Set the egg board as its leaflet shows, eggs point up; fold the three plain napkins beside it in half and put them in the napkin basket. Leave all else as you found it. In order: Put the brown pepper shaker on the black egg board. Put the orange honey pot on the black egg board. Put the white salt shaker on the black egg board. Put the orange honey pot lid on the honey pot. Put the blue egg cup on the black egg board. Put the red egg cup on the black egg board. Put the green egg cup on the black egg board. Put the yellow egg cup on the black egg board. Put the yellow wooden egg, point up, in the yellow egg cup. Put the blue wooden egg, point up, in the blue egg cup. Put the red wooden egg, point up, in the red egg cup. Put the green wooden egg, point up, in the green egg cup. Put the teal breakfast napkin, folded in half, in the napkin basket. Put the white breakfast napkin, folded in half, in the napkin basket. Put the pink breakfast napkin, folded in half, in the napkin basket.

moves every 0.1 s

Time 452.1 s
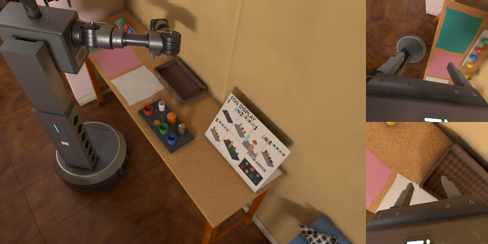C555 R463845614503598519600499491071e484757551 L317785653500600500583500556110e261685649

R487505553504509499500e498513549
R486505554505510499500
R486506552505510499500
R486506552504509499500
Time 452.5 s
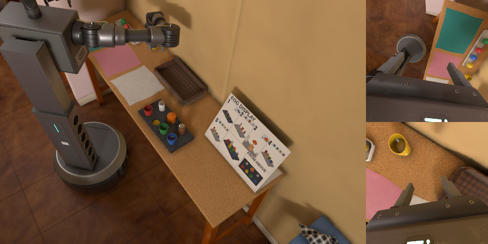C555 R457847639507597525597500475071e482762571 L317786653500600500583500557110e260685649

R486506552504509498500
R487507551505509498500
R488509546505509498500
R491513540504508499500
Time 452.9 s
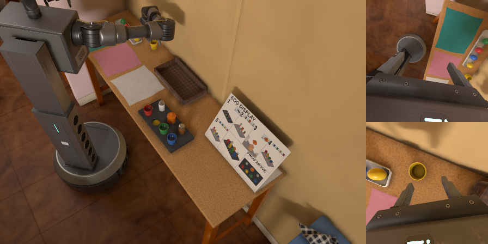C555 R451851660513595530593499463071e475769591 L317786653500600500583500556110e261685649

R495519527
R499524515e491510513
R502524507
R503520504
